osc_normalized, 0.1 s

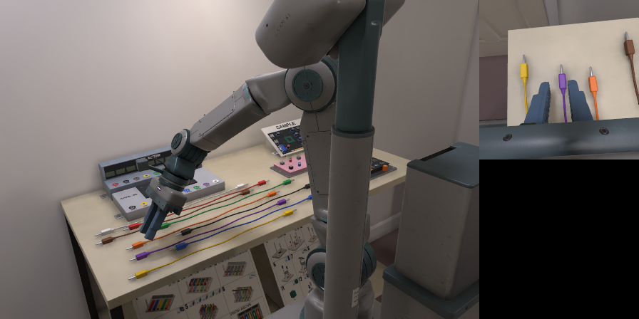R 393 292 68, -1 58 -81, 100 0 -1, 22. Base. Camera -393 517 570, 78 -49 -39, -55 -84 -5

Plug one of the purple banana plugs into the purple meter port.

[0.005, 0.005, -0.012, 0.095, 0.002, -0.002, 0.61, 0.000, 0.000, 0.000]
